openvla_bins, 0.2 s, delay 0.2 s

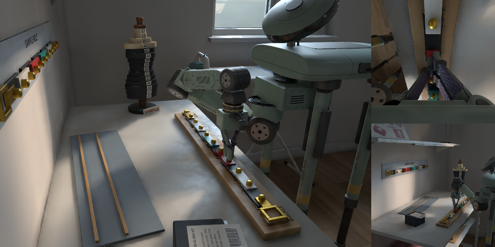R 143 97 987, -1 93 37, -96 9 -25, 0. Base. Camera 514, 2 -93 -37

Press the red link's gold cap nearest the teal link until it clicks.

121 119 154 128 128 128 1 128 128 128
